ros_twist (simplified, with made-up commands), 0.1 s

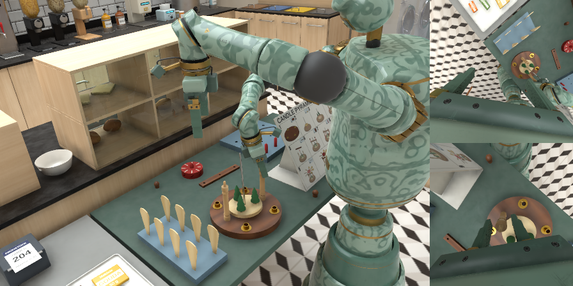R 359 -24 151, -25 -6 -97, -22 98 0, 42. L 507 266 480, 0 0 -100, 0 -100 0, 110. Base. Camera 374 1056 853, 12 -87 -48, -99 -9 -7

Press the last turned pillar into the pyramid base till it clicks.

right_twist: {linear: {x: 0.000, y: 0.000, z: 0.000}, angular: {x: 0.00, y: 0.00, z: 0.00}}
right_gripper: {position: 0.042}
left_twist: {linear: {x: 0.000, y: 0.000, z: 0.000}, angular: {x: 0.00, y: 0.00, z: 0.00}}
left_gripper: {position: 0.110}
cmd_vel: {linear: {x: 0.000, y: 0.000}, angular: {z: 0.00}}
